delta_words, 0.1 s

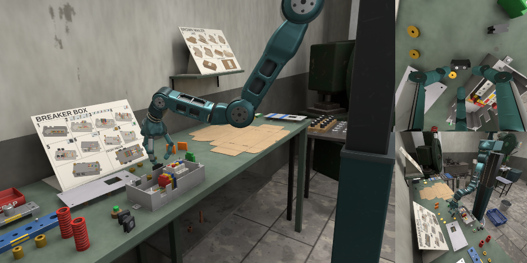R -175 355 939, 1 100 0, 78 -1 -63, 50, tips 0 -33 153, 29 17 153, -28 16 152. Base. Camera 433, -1 27 96, 100 6 0

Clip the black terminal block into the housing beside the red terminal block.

R down 19 near 1 ccw 1 open 1t500500500i500500500m500500500 B500500500
